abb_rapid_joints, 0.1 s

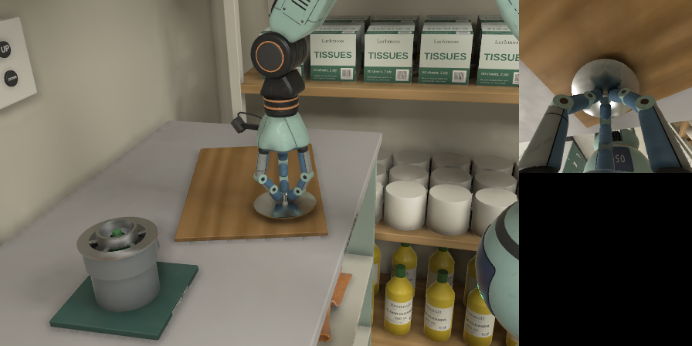R joints 5 25 117 2 32 124, 422 -37 43, 0 1 -100, -66 -75 -1, 12, tips 0 -15 146, 12 7 146, -12 7 146. Torso joints 299. Base. Camera 149 811 493, 32 -85 -42, -94 -33 -6
MoveAbsJ [5.3,25.1,116.9,2.5,31.8,123.9], vmax, fine, tool0;
g_MoveTo 12.4;
Set_thumb [0.0,-14.7,146.1];
Set_index [12.0,7.1,146.0];
Set_middle [-12.1,7.0,145.7];
Set_torso [299.2];
Set_base [0.0,0.0,0.0];

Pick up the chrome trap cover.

MoveAbsJ [5.3,24.9,116.9,2.4,32.0,123.9], vmax, fine, tool0;
g_MoveTo 15.5;
Set_thumb [0.0,8.2,131.7];
Set_index [-16.4,-9.1,123.2];
Set_middle [15.7,-9.1,123.9];
Set_base [-0.2,0.0,0.0];
